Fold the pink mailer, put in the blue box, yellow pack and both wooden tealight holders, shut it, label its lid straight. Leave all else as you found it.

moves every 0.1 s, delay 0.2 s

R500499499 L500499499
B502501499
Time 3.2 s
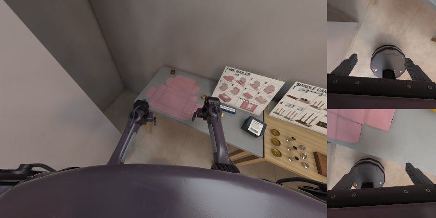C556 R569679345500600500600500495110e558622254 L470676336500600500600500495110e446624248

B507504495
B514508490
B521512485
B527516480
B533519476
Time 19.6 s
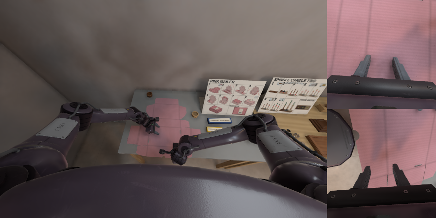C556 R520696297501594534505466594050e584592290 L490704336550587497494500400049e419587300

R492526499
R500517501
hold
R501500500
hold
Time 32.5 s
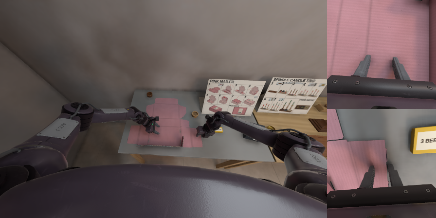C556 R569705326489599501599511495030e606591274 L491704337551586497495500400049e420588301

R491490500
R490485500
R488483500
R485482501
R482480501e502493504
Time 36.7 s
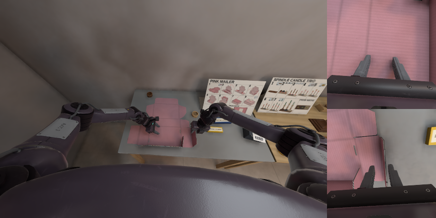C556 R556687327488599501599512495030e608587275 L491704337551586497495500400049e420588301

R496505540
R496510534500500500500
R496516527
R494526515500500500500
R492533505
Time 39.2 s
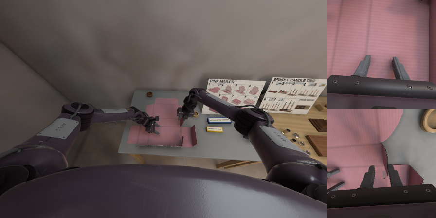C556 R533686353489599501599511494030e578588297 L491704337551586497495500400049e420588302

R477522501
R483526500
R484524500
R490522499
R495512499
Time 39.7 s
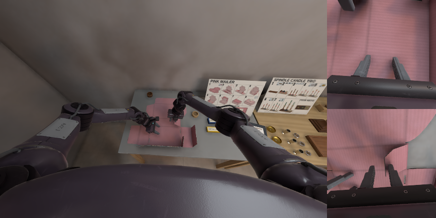C556 R517695353488599500599512494030e561591297 L491704337551586497495500400049e420588301

R500501499
R509487499
R516474499
R523470499
R534474498
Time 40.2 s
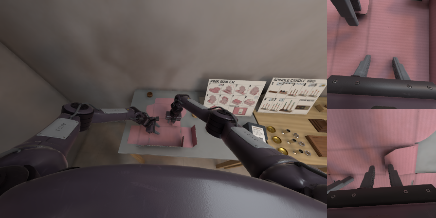C556 R516699353488599500599512495030e557592297 L492704337551586497495500400049e421588301

R537480497500498500540e539490497
R526484498501491501500
R513487498502485501540
R505490496503483501540
R500493493503483501540 L496501495500500504460
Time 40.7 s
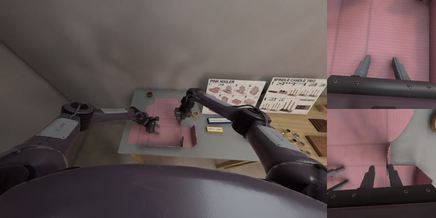C556 R531686352487599501599513501030e579588296 L491704337551586497495500400049e420588301

R496496490504483501540 L490483489501500509460
R491498487504482501528 L487464480501500513460e478469507
R488499483504482501500 L485459469501500515460
R488499482504482501500 L485465460501500515469
R488499482503482501500 L486471459502498514500
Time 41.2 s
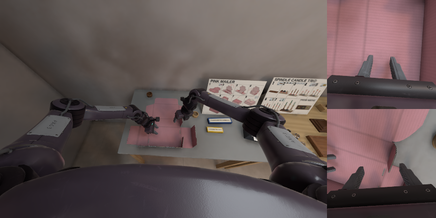C556 R531683347485599503594513531081e586586292 L488698332543590498495500400038e413580301

R488500484503482501500 L487478464504494512500
R488502486504482501500 L488489469506489508500e491497495
R489502486504482502500 L489496472508486505500e491502493
R490504485503482502500 L490499473509484503500
R490507485503482501500 L490499472509484503500
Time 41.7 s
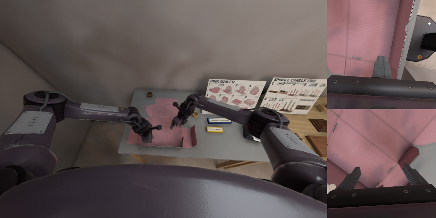C556 R523683339482598504575511566098e589586292 L480683312519598506505506400000e405573300

R491510486504481501500e496499503 L490499472509484503500
R493512488504481501500 L489500474509484503500
R494513489504482501500 L489503476509484503500
R494514488503482501500 L488510481508484501500e503512496
R494514488503482501500 L487523490507484497500e507504504
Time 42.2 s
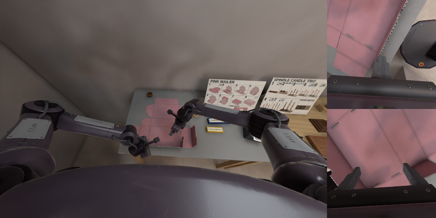C556 R518687332478598503546507588098e589586292 L474682298507596527534523409000e401579294

R494514489504482502500 L485534499506486495500e509504504
R493514488504482502500 L486542506504491496500e507513497
R494516489503485501500 L489538507502496498500e503517491
R498522494502492500500 L494520503e500510493
R500523498 Le499502498
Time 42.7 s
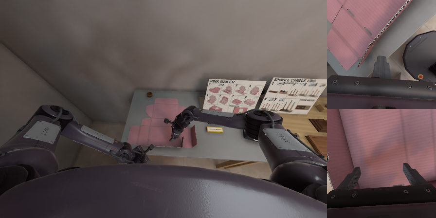C556 R515695326475597502516502599098e586588292 L468694293501592539557531424000e404585293

R501516498
R501509499
R501507500 L501500499
R501508500
hold
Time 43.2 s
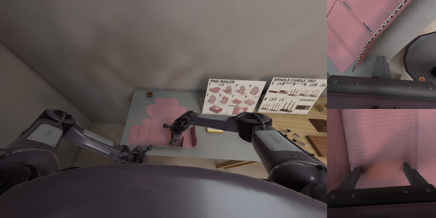C556 R514704324474597501505500600097e582591292 L465702295502592540559532425000e404587292

hold
hold
hold
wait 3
L500501501
hold
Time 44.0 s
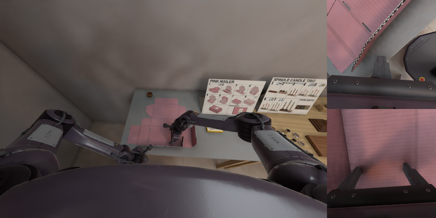C556 R513704325474597501505500600097e581591293 L466702296502592540558532425000e404587293

L500500500
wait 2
L495499503500496498500e491500492
L490499507500491496500e483500485
L487500508500490495500e483501483
L488500508500491496500e484501483
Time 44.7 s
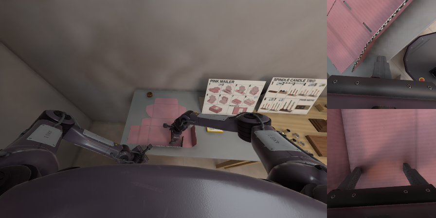C556 R513704325474597501505500600097e581591293 L465702297502592540561531427000e402587291

L490500510500491496500
L493500513500491496500
L495499514500491496500
L494500514500490496500
L497500519500488495500
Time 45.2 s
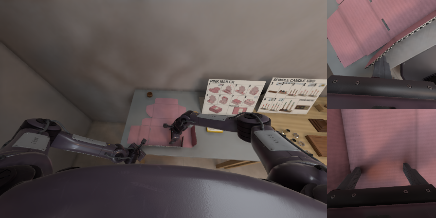C556 R514705325475597501505500600097e581592293 L459702302502591540574526438000e395587284

L501500524499486494500
L505500524495486494500
L509500521491488495500
L510499515490491497500
L509499510490494499500e512505510
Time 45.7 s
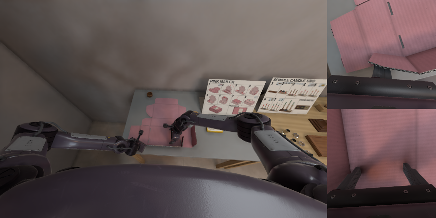C556 R514705325475597501505500600097e581592293 L458703313502593538590515458000e394589282

L508499507491495499500
L509499507492495499500
L509499505491495500500
L510499504491495500500
L510500504491495500500
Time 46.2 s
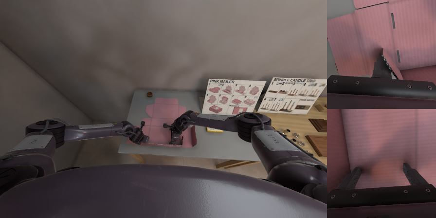C556 R513704325475597501505500600097e581591293 L463702319501598521595505469000e400592285

L510500504491496500500
L511499503492496500500
L511500501492496501500
L510500501491496501500
L510500501490496501500
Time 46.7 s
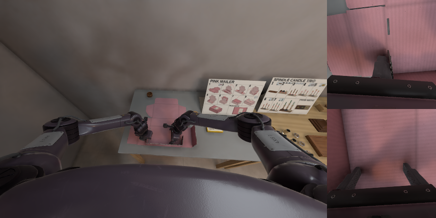C556 R513704325475597501505500600097e581591293 L468702321500600504597501477000e409595290

L514500498488495501500e530501514
L518500496486493501500e537500516
L520499492490493502500
L519499488496494502500
L515500485500496501500
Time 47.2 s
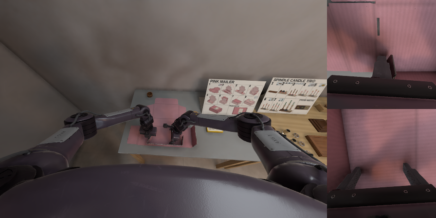C556 R514705325475597501505500600097e581591293 L475702320499598483599499487000e424597296

L512500484500497500500
L506500490500498500500
L502500497
hold
hold
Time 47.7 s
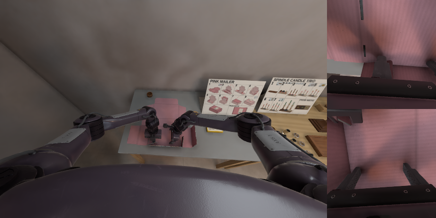C556 R513704325474597501505500600097e581591293 L483702314499598479600500495000e428599295

hold
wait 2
L497500502
L486500512
L472500522501500500530
L460501514508500500500
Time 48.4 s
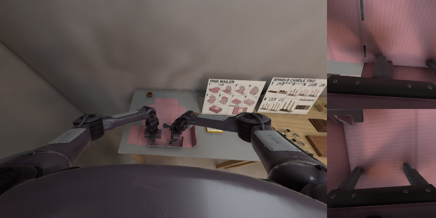C556 R513704325474597501505500600097e581591293 L481702315499598479600500495000e427599295

L454501502514500499500
L452500503511500497500e449486481
L453499514505500495500e464484488
L455500521503500494500e473486490
L455501522503500494500e477488490
